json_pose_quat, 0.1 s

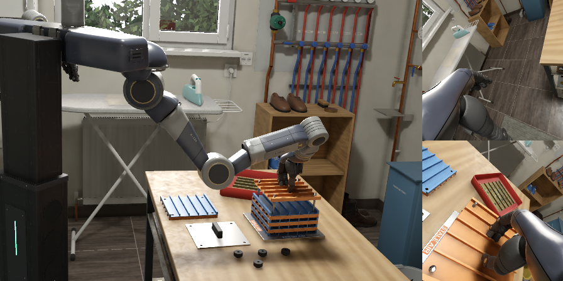R 466 -479 138, 0 0 -100, 68 73 0, 29, tips 15 24 124, 24 68 125, 6 68 125, -10 43 56, -22 42 51. L 336 357 363, 0 0 -100, -100 0 0, 96, tips 15 12 123, 21 -106 124, 4 -106 125, -13 -107 122, -28 -104 102. Base. Camera -1060 -1127 746, 82 50 -28, 54 -84 6
{"right": {"position": [0.466, -0.479, 0.138], "rotation": [0.002, 0.366, 0.931, -0.002], "gripper": 0.029, "thumb": [0.015, 0.024, 0.124], "index": [0.024, 0.068, 0.125], "middle": [0.006, 0.068, 0.125], "ring": [-0.010, 0.043, 0.056], "little": [-0.022, 0.042, 0.051]}, "left": {"position": [0.336, 0.357, 0.363], "rotation": [0.001, 0.707, -0.707, 0.000], "gripper": 0.096, "thumb": [0.015, 0.012, 0.123], "index": [0.021, -0.106, 0.124], "middle": [0.004, -0.106, 0.125], "ring": [-0.013, -0.107, 0.122], "little": [-0.028, -0.104, 0.102]}, "base": [0.000, 0.000, 0.000]}

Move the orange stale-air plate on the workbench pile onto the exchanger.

{"right": {"position": [0.465, -0.478, 0.137], "gripper": 0.014, "thumb": [0.017, 0.042, 0.120], "index": [0.023, 0.059, 0.123], "middle": [0.006, 0.060, 0.122], "little": [-0.021, 0.041, 0.051]}, "left": {"position": [0.336, 0.357, 0.364], "rotation": [0.002, 0.707, -0.707, 0.000]}}
